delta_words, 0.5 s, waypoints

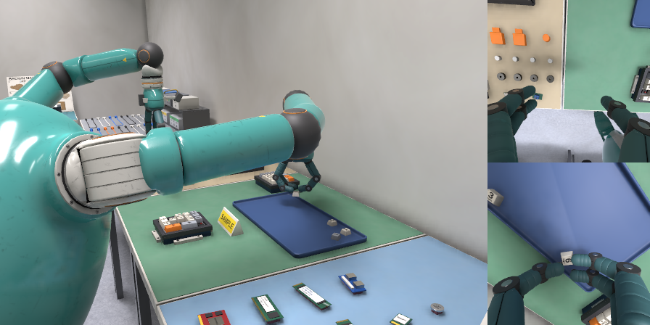R 130 373 1069, -1 100 0, -95 -1 32, 8, tips 0 -15 129, 12 11 131, -12 9 129. L -255 246 1189, 1 100 0, 40 0 -92, 97, tips 0 58 145, 12 -57 146, -12 -57 147. Base. Camera 417, -1 26 97, 100 3 0

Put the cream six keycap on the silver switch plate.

R left 94 up 10 near 54 cw 49 close 8t500502499i500496498m500499500 L right 0 open 1t500501501i500500500m500499500 B500500500
